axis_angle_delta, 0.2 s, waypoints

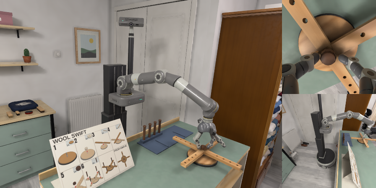R 805 68 92, 0 0 -100, 57 82 0, 43, tips 0 -34 176, 30 125 157, 0 32 178, -30 124 157. Base. Camera 1265 -997 710, -69 68 -25, 70 72 4

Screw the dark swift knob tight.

position: 0.0 0.0 0.0; rotation: 0.00 0.00 1.00 17.2; gripper: 3.5; thumb: 0.0 0.4 0.0; index: 0.0 0.0 0.0; middle: 0.0 -0.5 0.0; ring: 0.0 0.0 0.0
